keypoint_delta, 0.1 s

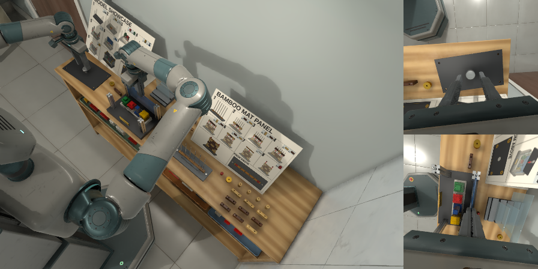R -195 1008 702, 0 100 0, 64 0 77, 2. L -517 1082 913, 0 100 0, -82 0 58, 50. Base. Camera 1141, 8 89 44, 100 -9 0

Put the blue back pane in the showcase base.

R499509500504499503498499496 L500500500 B500500500
